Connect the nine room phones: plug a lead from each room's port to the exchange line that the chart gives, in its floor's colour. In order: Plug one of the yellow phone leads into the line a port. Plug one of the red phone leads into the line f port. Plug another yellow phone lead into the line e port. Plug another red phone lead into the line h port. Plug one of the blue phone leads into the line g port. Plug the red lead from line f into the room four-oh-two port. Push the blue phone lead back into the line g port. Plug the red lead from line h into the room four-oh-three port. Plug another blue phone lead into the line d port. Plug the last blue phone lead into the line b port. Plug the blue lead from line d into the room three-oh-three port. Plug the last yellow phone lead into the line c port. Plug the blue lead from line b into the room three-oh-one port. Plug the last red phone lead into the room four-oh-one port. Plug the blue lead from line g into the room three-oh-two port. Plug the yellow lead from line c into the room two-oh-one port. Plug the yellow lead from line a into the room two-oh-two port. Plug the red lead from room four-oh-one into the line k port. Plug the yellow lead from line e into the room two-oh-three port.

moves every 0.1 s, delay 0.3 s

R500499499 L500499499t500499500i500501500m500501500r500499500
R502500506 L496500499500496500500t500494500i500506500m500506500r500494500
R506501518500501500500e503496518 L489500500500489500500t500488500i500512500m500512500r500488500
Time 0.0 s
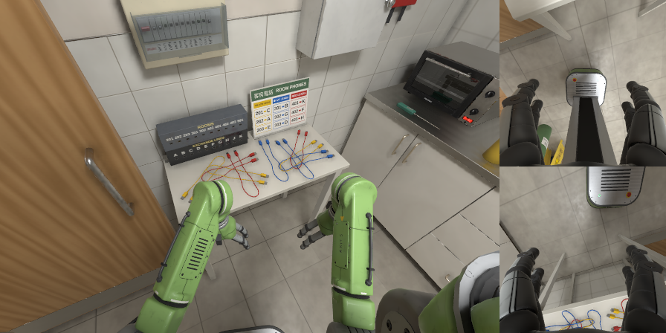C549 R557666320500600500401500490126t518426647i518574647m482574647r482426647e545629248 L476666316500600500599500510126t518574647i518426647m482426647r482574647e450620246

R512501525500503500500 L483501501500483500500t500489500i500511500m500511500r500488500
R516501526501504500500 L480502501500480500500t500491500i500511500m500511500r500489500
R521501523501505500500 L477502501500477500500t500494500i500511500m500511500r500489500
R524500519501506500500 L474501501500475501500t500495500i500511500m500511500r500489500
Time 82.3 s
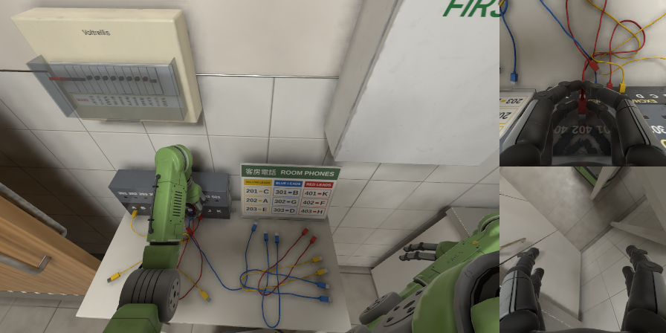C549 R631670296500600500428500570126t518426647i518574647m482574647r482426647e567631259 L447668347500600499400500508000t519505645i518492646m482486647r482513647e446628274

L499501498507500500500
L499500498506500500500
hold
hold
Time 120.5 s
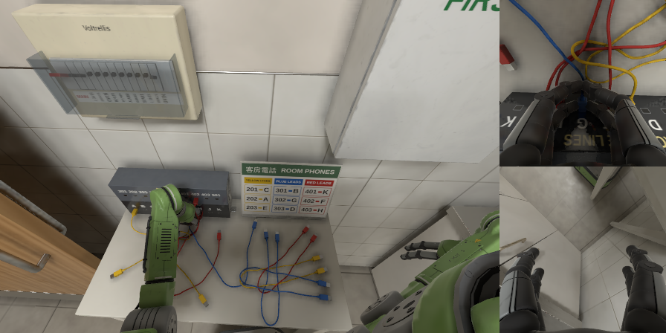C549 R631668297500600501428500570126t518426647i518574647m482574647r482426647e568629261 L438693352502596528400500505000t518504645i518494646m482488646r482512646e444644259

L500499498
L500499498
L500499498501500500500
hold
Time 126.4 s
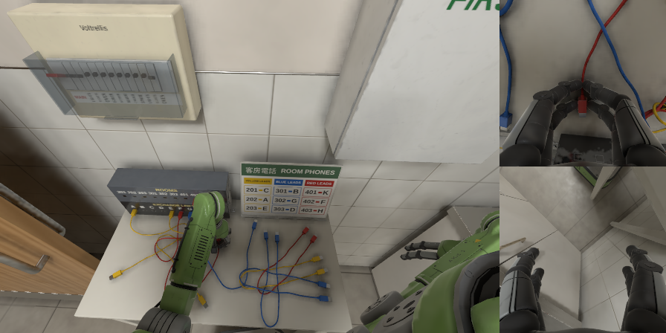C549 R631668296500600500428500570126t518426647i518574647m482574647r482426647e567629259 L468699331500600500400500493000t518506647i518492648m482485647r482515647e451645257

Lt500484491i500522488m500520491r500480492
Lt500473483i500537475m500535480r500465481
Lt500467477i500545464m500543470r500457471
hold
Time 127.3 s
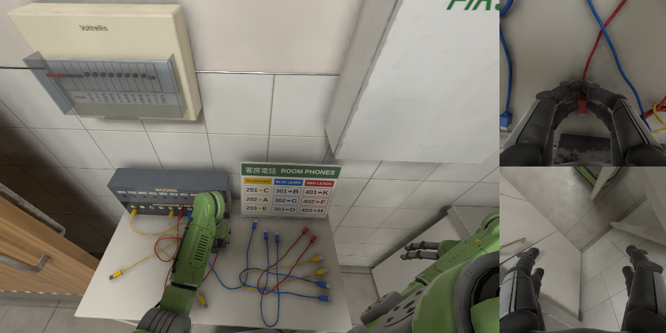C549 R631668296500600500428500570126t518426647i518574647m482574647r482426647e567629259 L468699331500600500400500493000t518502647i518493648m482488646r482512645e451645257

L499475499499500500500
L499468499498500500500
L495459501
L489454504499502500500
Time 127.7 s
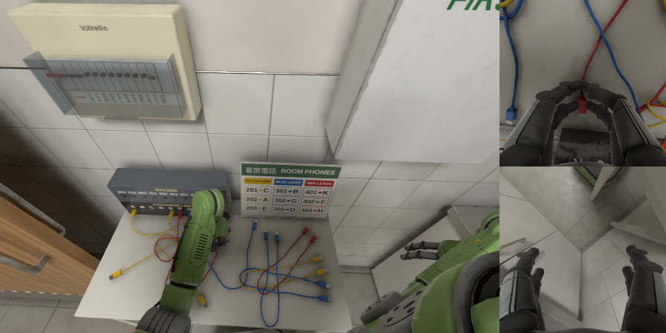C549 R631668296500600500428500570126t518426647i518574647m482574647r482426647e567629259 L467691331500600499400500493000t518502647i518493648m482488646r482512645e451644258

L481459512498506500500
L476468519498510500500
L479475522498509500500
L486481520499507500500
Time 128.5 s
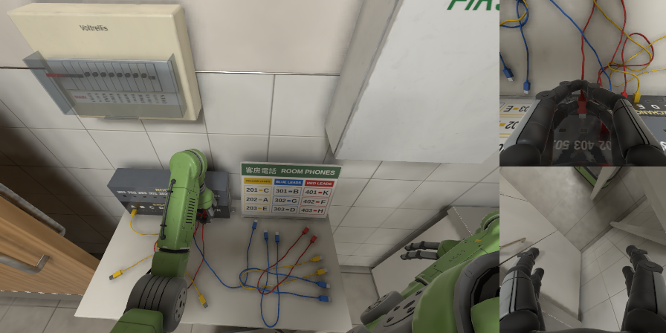C549 R631668296500600500428500570126t518426647i518574647m482574647r482426647e567629259 L457667343500600495400500508000t518502647i518493648m482488646r482512645e450629272

hold
hold
hold
hold
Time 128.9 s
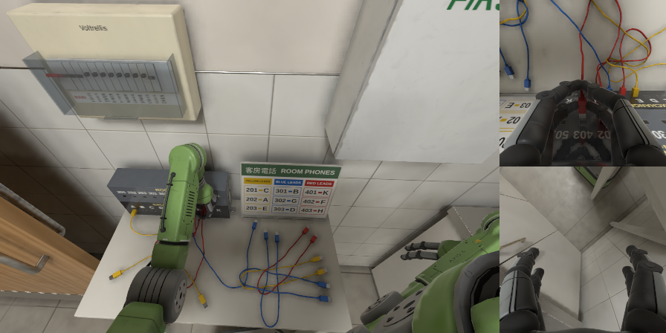C549 R631668296500600500428500570126t518426647i518574647m482574647r482426647e567629259 L457666344500600495400500508000t518502647i518493648m482488646r482512645e450628274

hold
hold
L499499499
hold
hold
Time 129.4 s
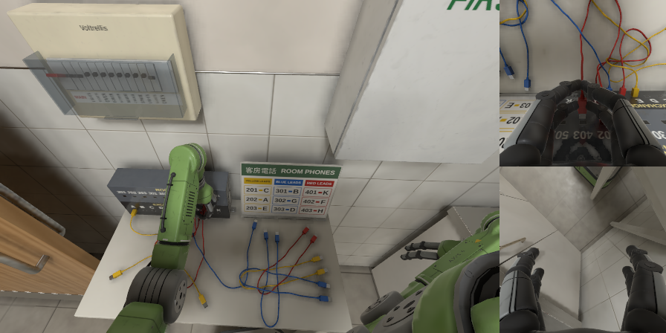C549 R631668296500600500428500570126t518426647i518574647m482574647r482426647e567629259 L457666344500600495400500508000t518502646i518493648m482488646r482512645e450628274

hold
L499500502
L499499504499500500500
L499499505
L499499505e500495506
L499499505e500495505
L500499504e500496505
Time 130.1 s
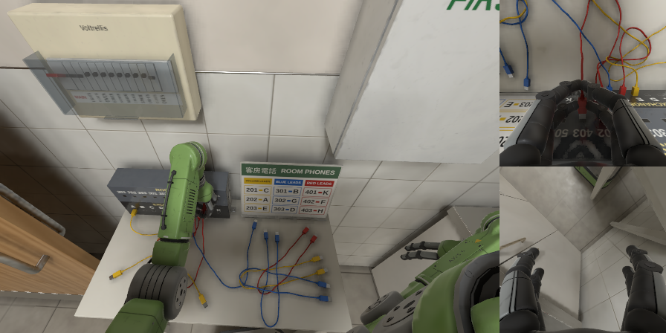C549 R631668296500600500428500570126t518426647i518574647m482574647r482426647e567629259 L457666345500600494400500508000t518502646i518493648m482488646r482512645e450627276

Re500501500 L500499504e501496504
Re500502500 L499499505e501495505
L499499507
L500499507
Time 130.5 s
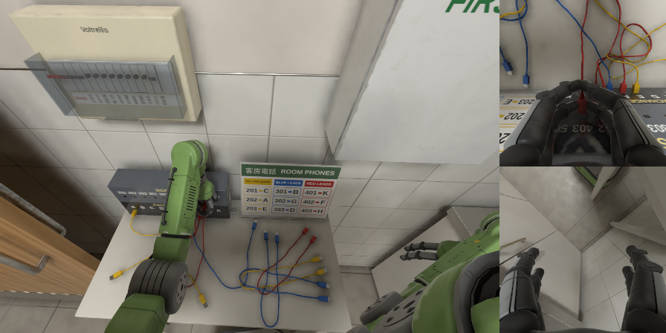C549 R631669296500600500428500570126t518426647i518574647m482574647r482426647e567630260 L457667348500600494400500508000t518502646i518493648m482488646r482512645e450626278

L500498507
L499499509
L499499509
L499499508
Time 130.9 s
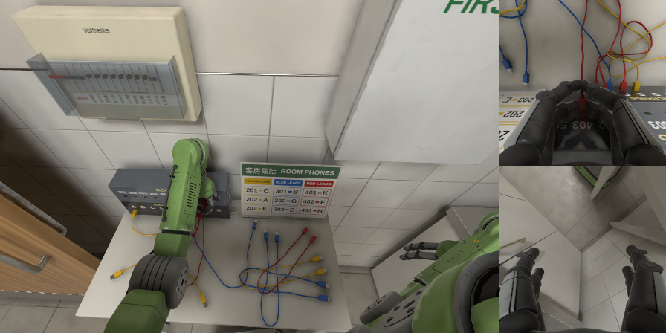C549 R631669297500600501428499570126t518426647i518574647m482574647r482426647e567630261 L457667351500600494400500508000t518502646i518493648m482488646r482512646e450625281

L499499507
L499499504
L499499503
L499499501
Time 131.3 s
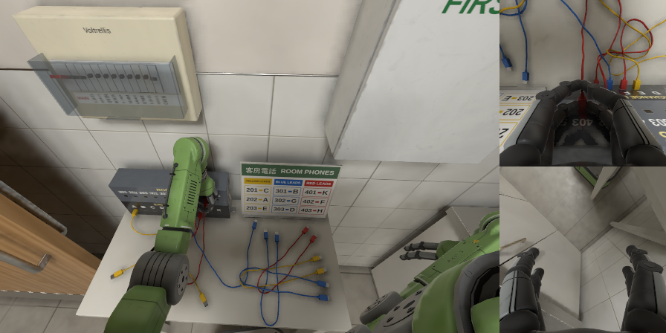C548 R631669297500600501428499570126t518426647i518574647m482574647r482426647e567631261 L457667352500600494400500508000t518502646i518493648m482488646r482512645e450625283

L499499499
L499499499
L499499499
hold
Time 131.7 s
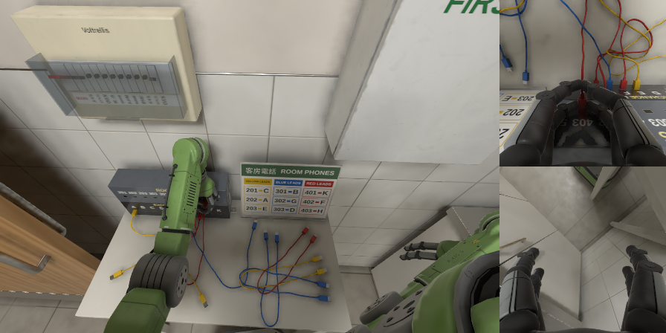C549 R631669296500600500428500570126t518426647i518574647m482574647r482426647e567630260 L457667350500600494400500508000t518502646i518493648m482488646r482512645e450625280

hold
Lt500473481i500541469m500539475r500462476
Lt500489491i500523485m500523488r500478489
Lt500509499i500498497m500502499r500498499
Lt500516501i500488499m500494501r500506501
Lm500494500r500507501
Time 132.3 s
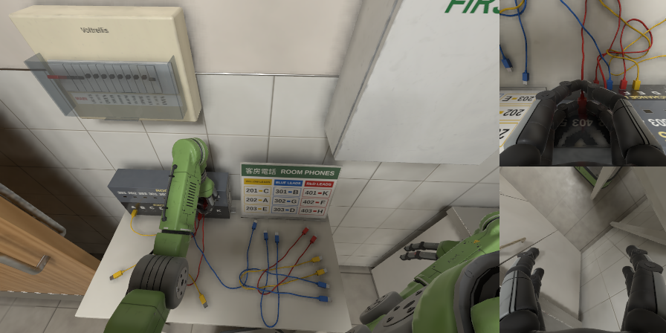C549 R631669296500600500428500570126t518426647i518574647m482574647r482426647e567630259 L457667350500600494400500508000t518504646i518493647m482487646r482512646e450625280

Lm500494500r500507501
Lt500503500m500497500
Li500499500m500499500r500505501
L499496498m500501500r500505501
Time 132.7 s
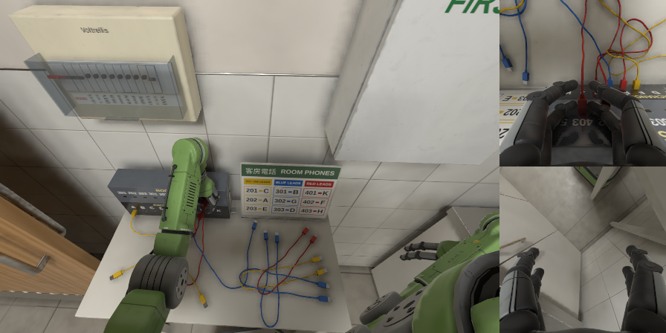C549 R631669296500600500428500570126t518426647i518574647m482574647r482426647e567630259 L457667350500600494400500508020t518518647i518482647m482481646r482517646e450625279

L499489496r500505501
L502487488
L506491476501500500500r500499500
L512500464501502500500r500497500
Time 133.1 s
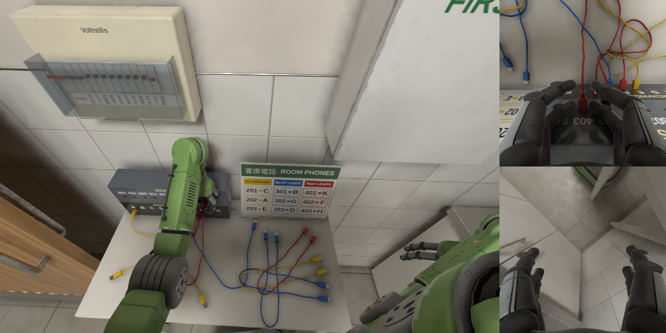C549 R631669296500600500428500570126t518426647i518574647m482574647r482426647e567630259 L457664349500600494400500508021t518519647i518482647m482481646r482521647e450624279

L518508456500506500500
L522519454500511500500
L525530457500516500500
L527536462499519500500
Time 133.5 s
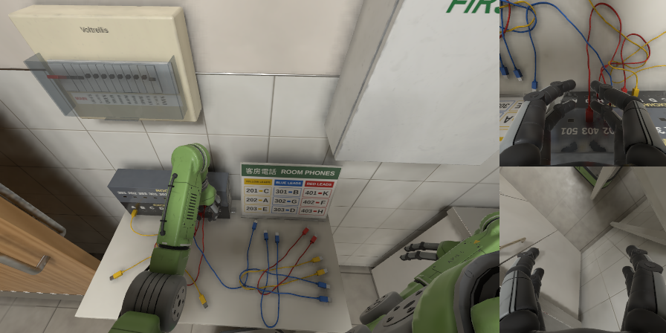C549 R631669296500600500428500570126t518426647i518574647m482574647r482426647e567630259 L462664336499600496401500512021t518519647i518482647m482481646r482519647e451626266

L530537465499521499500
L533533466500524499500
L536526467501527499500
L540516468500530499500
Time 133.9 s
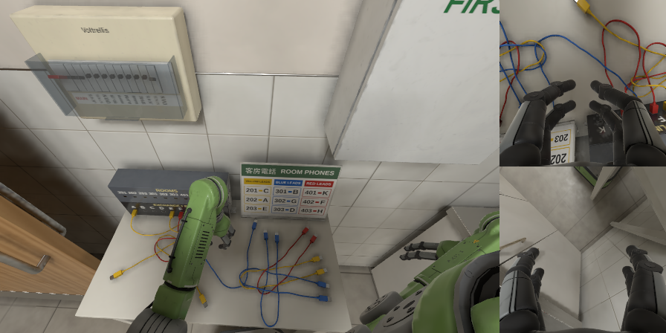C549 R631669296500600500428500570126t518426647i518574647m482574647r482426647e567630260 L474678319498600496408500538021t518519647i518482647m482481646r482519647e451636251

L543506470500533499500
L546501473500534498500
L548500476500534498500
L551501478500532498500
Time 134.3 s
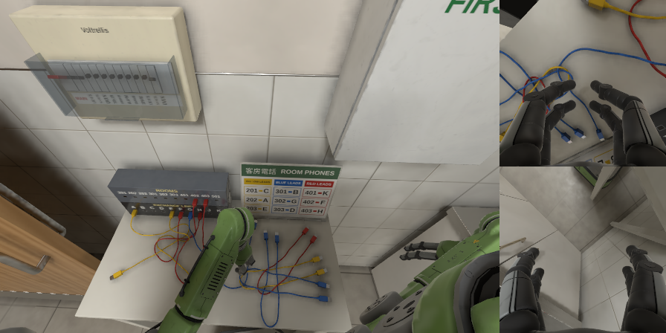C549 R631669296500600500428500570126t518426647i518574647m482574647r482426647e567630260 L494686305497600498438499578021t518519647i518482647m482481646r482519647e451640245

L552503480500531499500
L554504481500529499500
L556504483499526498500
L555504485499522498500
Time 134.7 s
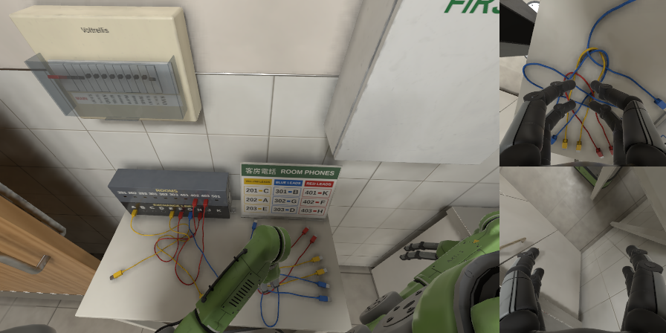C549 R631669296500600500428500570126t518426647i518574647m482574647r482426647e567630260 L513687296497600500476499597021t518519647i518482647m482482646r482519647e458639247

L552504486500516498500
L545504488500509498500
L537504491500504498500
L527504494
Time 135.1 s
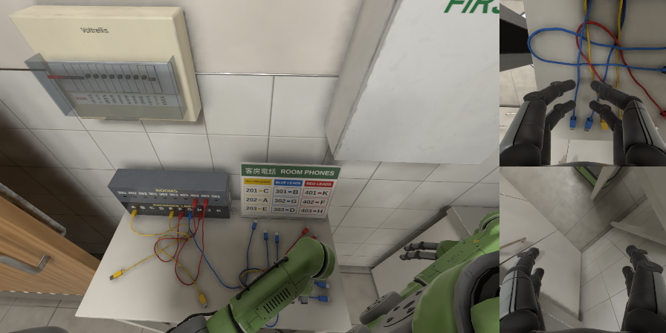C549 R630669296500600500428500570126t518426647i518574647m482574647r482426647e567630260 L536690289497600500508500600021t518519647i518482647m482481646r482519647e471637251

L518505496500500497500
L510504498
hold
hold
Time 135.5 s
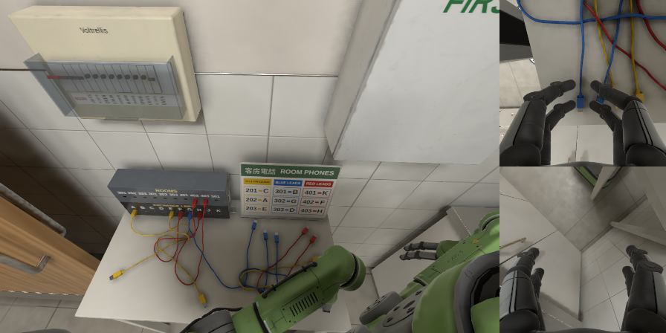C549 R630669296500600500428500570126t518426647i518574647m482574647r482426647e566630260 L549693286499600500512500599021t518519647i518482647m482481646r482519647e480635253

hold
hold
hold
hold
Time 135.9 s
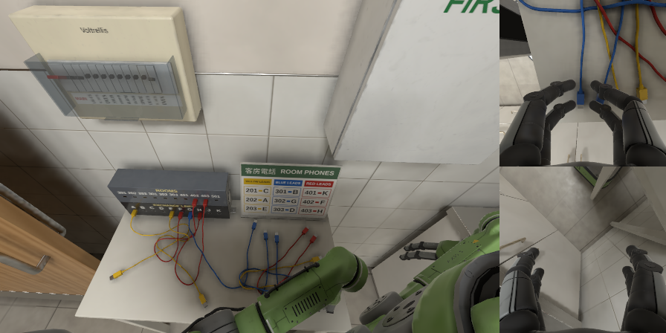C549 R630669296500600500428500570126t518426647i518574647m482574647r482426647e567630260 L550693286500600500512500599021t518519647i518482647m482481646r482519647e480635253

hold
L500506499
L500512499
L500514498
L500511499
L499508499
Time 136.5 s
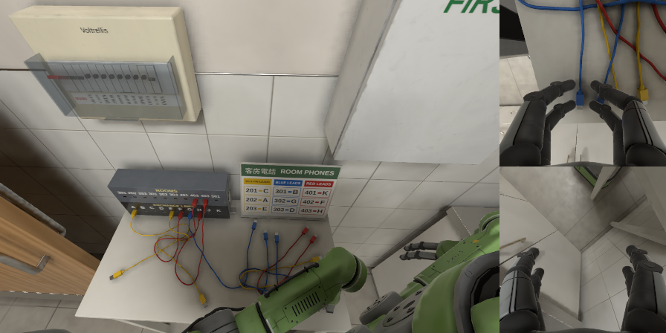C549 R630669296500600500428500570126t518426647i518574647m482574647r482426647e567630260 L550696286500600500512500599021t518519647i518482647m482481646r482519647e481635253

L499505499t500497500i500503500m500502500r500496500
Lt500495500i500505500m500505500r500494500
Lt500495500r500494500
L499500499t500495500i500505500m500505500r500494500
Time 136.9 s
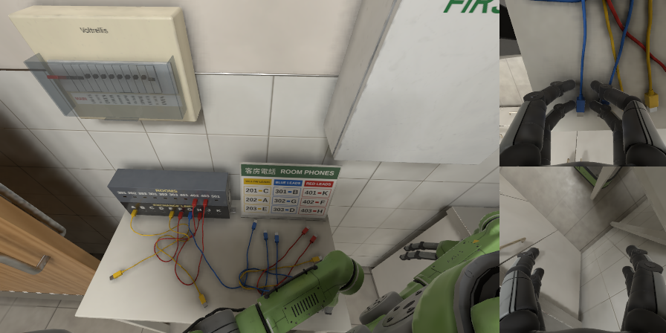C549 R630669296500600500428500570126t518426647i518574647m482574647r482426647e567630260 L550700286500600500512500599020t518518647i518482647m482482646r482518647e480636253

Lt500495500i500505500m500501500r500499499
Lt500495500i500505500m500500499r500499499
Lt500495500i500505500
Lt500495500i500505500
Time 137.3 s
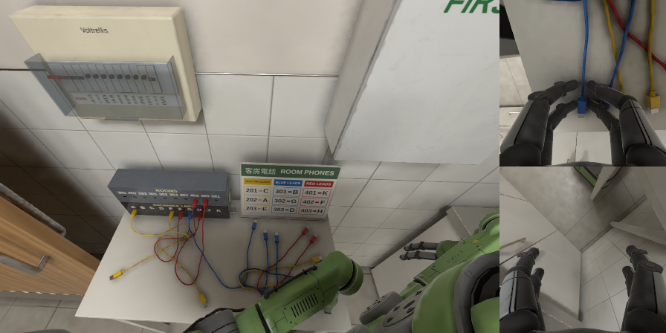C549 R630669296500600500428500570126t518426647i518574647m482574647r482426647e567630260 L550700286500600500512500599007t518511647i518488647m482485647r482513648e481636253

Lt500495500i500505500m500499500
Lt500494500i500506500
Lt500494499i500507499
Li500508499
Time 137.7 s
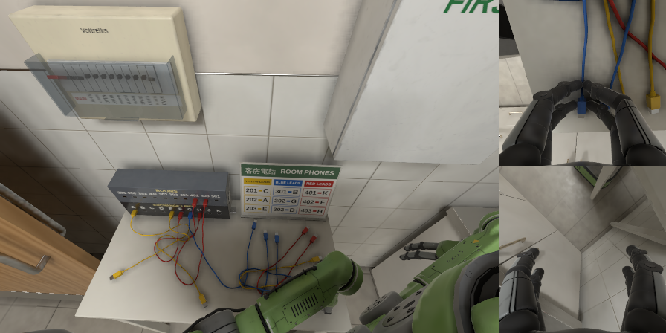C549 R630669296500600500428500570126t518426647i518574647m482574647r482426647e567630260 L550700286500600500512500599000t518506647i518492647m482484646r482514647e480636253

Lt500485492i500521489m500517493r500482492
Lt500474484i500536476m500533483r500466481
Lt500466476i500545463m500543472r500458470
hold
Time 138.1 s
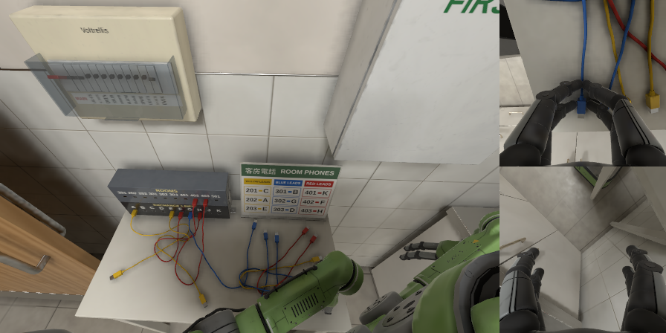C549 R630669296500600500428500570126t518426647i518574647m482574647r482426647e567630260 L551700286500600500512500599000t518505648i518493649m482485646r482512646e481636253

Lm500541473
hold
hold
hold
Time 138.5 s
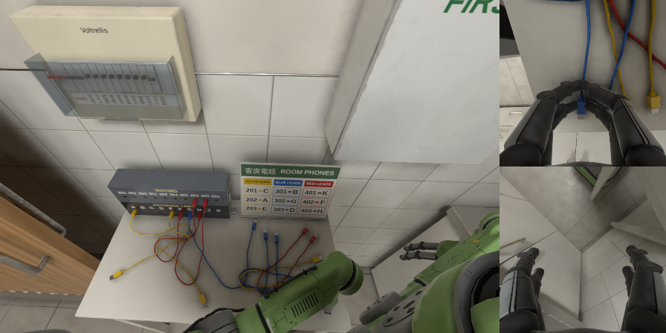C549 R630669296500600500428500570126t518426647i518574647m482574647r482426647e567630260 L550700286500600500512500599000t518502646i518494648m482486645r482510646e481636253

L499492499
L497484499
L489479500
L478478501
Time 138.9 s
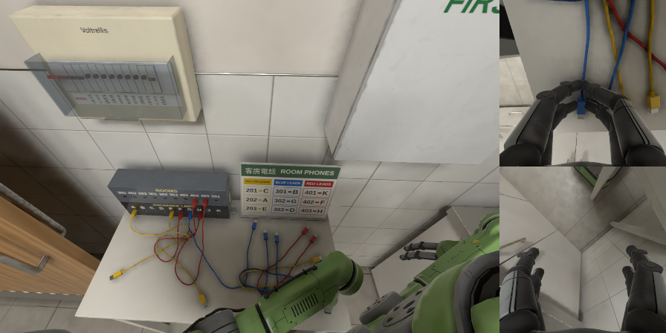C549 R630669296500600500428500570126t518426647i518574647m482574647r482426647e567630259 L550698286500600500512500599000t518502646i518494648m482486645r482510646e480636253

L463483502500499501500
L449490503500498501500
L440494503500494501500
L437495504500489501500
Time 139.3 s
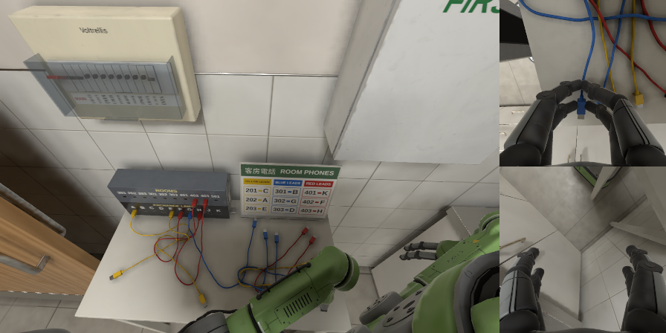C549 R630669296500600500428500570126t518426647i518574647m482574647r482426647e566630260 L541690287500600500511500599000t518502646i518494648m482486645r482510646e473637251

L437495504500484501500
L438496505500481501500
L441497505500480501500
L444497505500480501500
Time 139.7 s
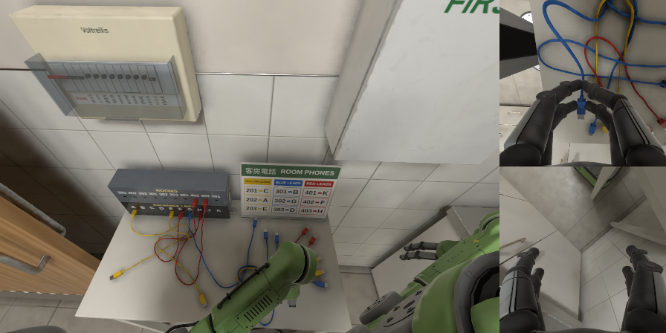C549 R630669296500600500428500570126t518426647i518574647m482574647r482426647e567630260 L516688289501600500496500600000t518502646i518494648m482486645r482510646e455640243

L449497506500480501500
L454498506500481502500
L458499506500482502500
L460499506500482501500
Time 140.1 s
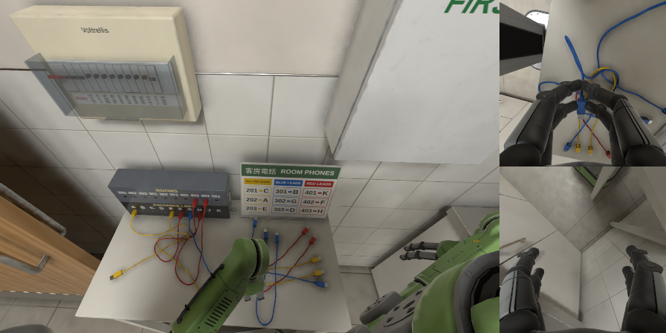C549 R631669296500600500428500570126t518426647i518574647m482574647r482426647e567630260 L492686292501600500467501595000t518502646i518494648m482486645r482510646e444640234

L460500507500482501500
L460500508500482501500
L461500510500482501500
L462500511500482501500
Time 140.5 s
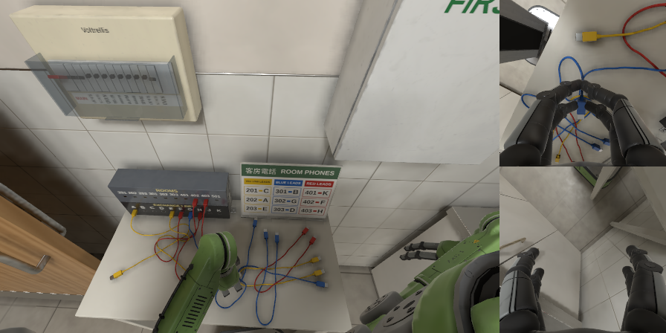C549 R631669296500600500428500570126t518426647i518574647m482574647r482426647e567630260 L475686295501600500444501583000t518502646i518494648m482486645r482510646e442640228

L462498512500482501500
L463494512501483501500
L465488513501484501500
L466485514500484501500
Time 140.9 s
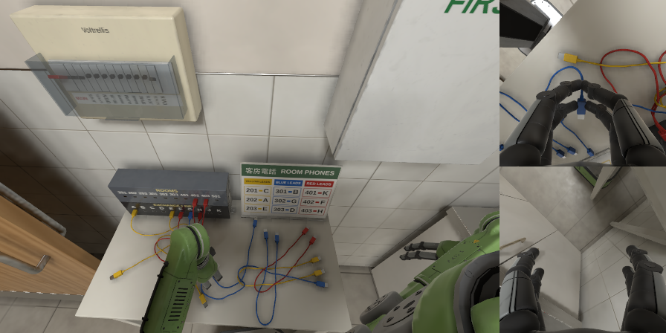C549 R631669296500600500428500570126t518426647i518574647m482574647r482426647e567630260 L459685300501600499424501565000t518502646i518494648m482486645r482510646e444640227

L466490516500484501500
L465497518500484501500
L462495521500483501500
L459489525500482501500
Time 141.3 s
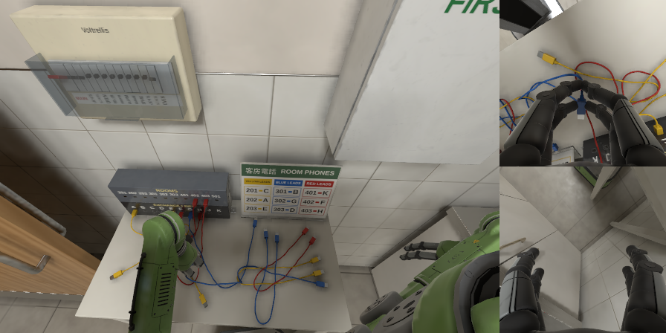C549 R631669296500600500428500570126t518426647i518574647m482574647r482426647e567630260 L444681306501600500410501544000t518502646i518494648m482486645r482510646e446639232

L456489530500483501500
L456494536500484501500
L460504541500486501500
L465513545501490501500
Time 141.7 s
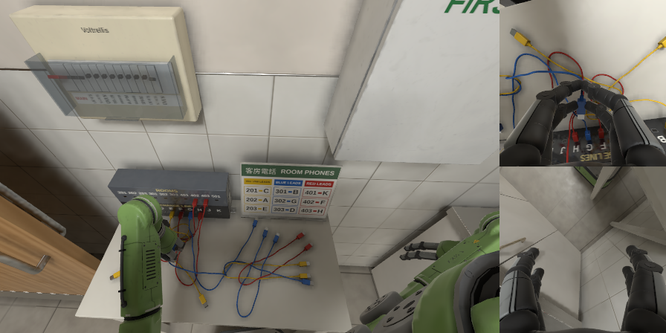C549 R631669296500600500428500570126t518426647i518574647m482574647r482426647e567630260 L427678317501600500402501520000t518502646i518494648m482486645r482510646e444637246

L472517545501495501500
L479516542
L488518530
L495521518502500501500
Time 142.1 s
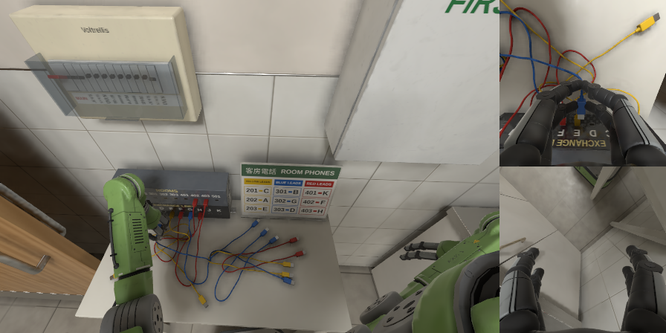C549 R631669296500600500428500570126t518426647i518574647m482574647r482426647e568630259 L412682336501600498400501505000t518502646i518494648m482486645r482510646e436636266

L500519507
L501513501
L501507499
hold
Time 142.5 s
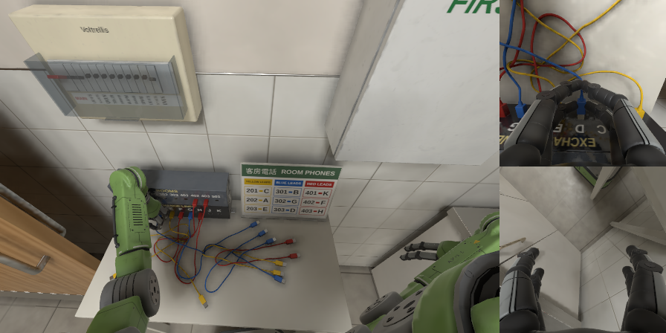C549 R631669296500600500428500570126t518426647i518574647m482574647r482426647e567630259 L409691346500600499400500504000t518502646i518494648m482486645r482510646e433635273

L500500499501500500500
hold
hold
hold
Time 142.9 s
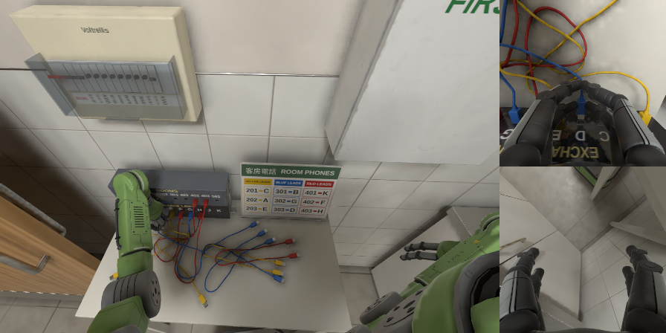C549 R631669296500600500428500570126t518426647i518574647m482574647r482426647e567630259 L409692346500600500400500504000t518502646i518494648m482486645r482510646e434636273

hold
L500499501
L500499503
L500499504
L500499504
L500499504
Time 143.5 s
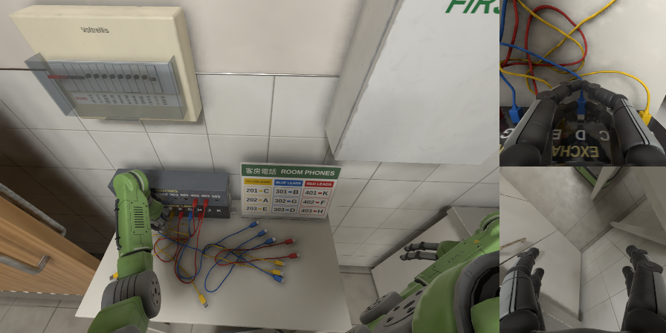C549 R631669296500600500428500570126t518426647i518574647m482574647r482426647e567630259 L409692347500600500400500504000t518502646i518494648m482486645r482510646e434636274

L500499505
L500499505
L500498505
L500497506
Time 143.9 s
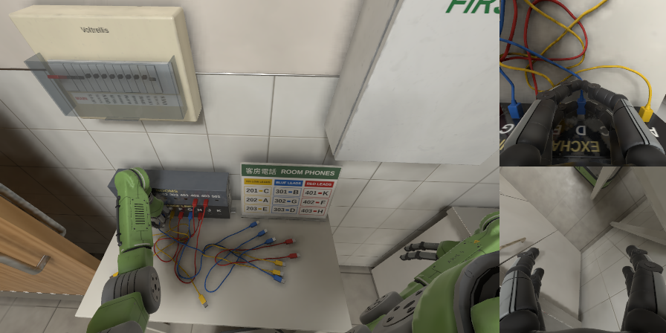C549 R631669296500600500428500570126t518426647i518574647m482574647r482426647e567630259 L409692349500600500400500504000t518502646i518494648m482486645r482510646e433635276

L500498507
L500499507
L500498508501500500500
L500497509
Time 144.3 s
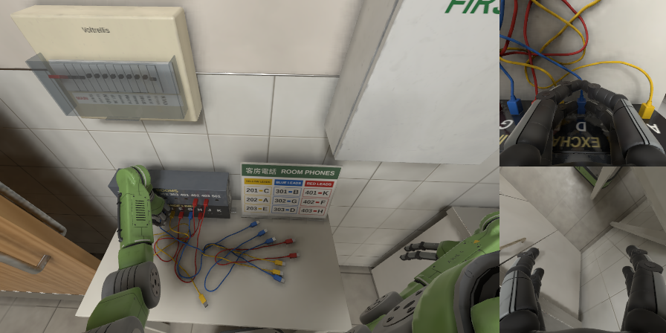C549 R631669296500600500428500570126t518426647i518574647m482574647r482426647e568630260 L410692351500600499400500504000t518502646i518493648m482486645r482510646e433634278

L500498509
L500498506
L500498503r500459471
L499498502
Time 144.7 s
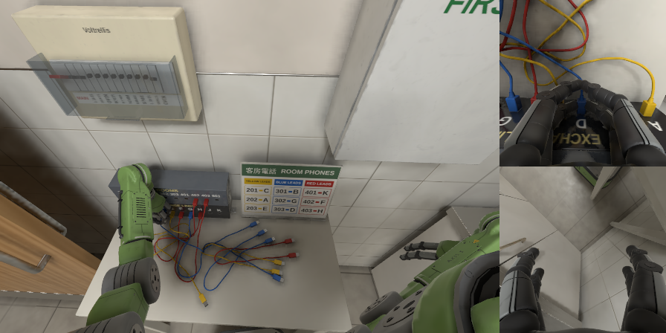C549 R631669296500600500428500570126t518426647i518574647m482574647r482426647e568630260 L410692353500600499400500504000t518502646i518493648m482486645r482510646e433633280

L499498500
L500498498
L500498498
L500498498
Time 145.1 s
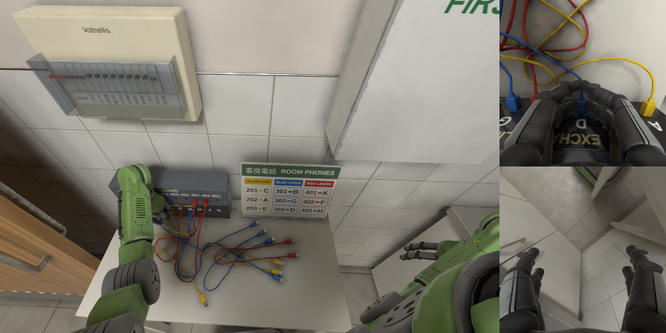C549 R631669296500600500428500570126t518426647i518574647m482574647r482426647e568630260 L410692352500600500400500504000t518502646i518493648m482486645r482510646e433633279

hold
hold
Lt501472481i500542468m500538476r500462474
Lt501487490i500525483m500525488r500476487
Lt500507498i500500496m500505498r500498498
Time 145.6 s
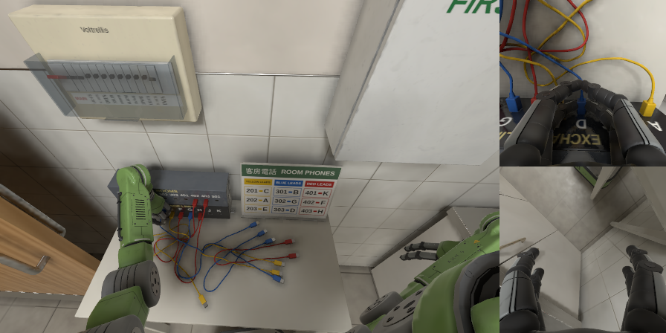C549 R631669296500600500428500570126t518426647i518574647m482574647r482426647e568630259 L410692351500600500400500504000t518502646i518494648m482486645r482510646e433634277

Lt500515500i500488499m500495501r500508501
Lt500516501i500486500r500508500
Lt500510502i500487501m500495501r500507501
Lt500503501i500495501m500498501r500503501
Li500499500m500499500
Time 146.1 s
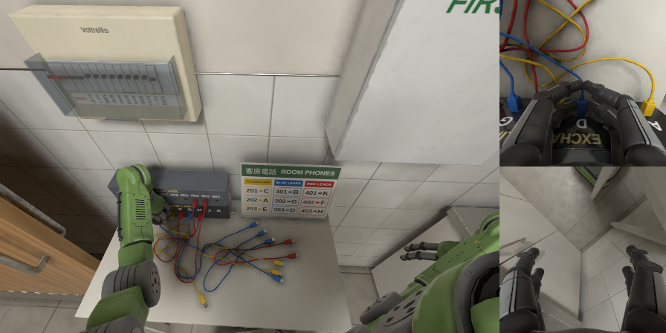C549 R631669296500600500428500570126t518426647i518574647m482574647r482426647e567630259 L410692351500600500400500504008t518513646i518489646m482484646r482515646e433634277

L500497499i500501500r500499500
L500490498
L501483493
L504480483
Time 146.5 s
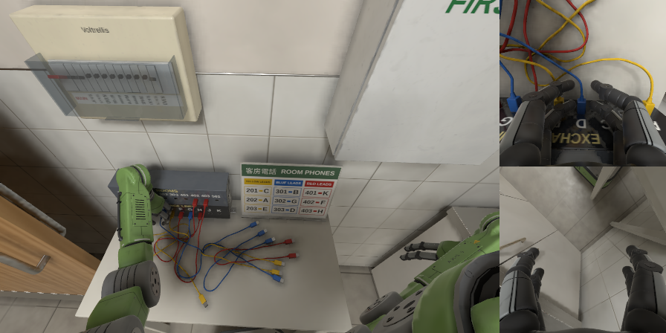C549 R631669296500600500428500570126t518426647i518574647m482574647r482426647e567630259 L410691351500600500400500504022t518519647i518480647m482482647r482520647e433634278

L509480473
L516481463499502500500
L524483458499506500500
L532485458499510499500
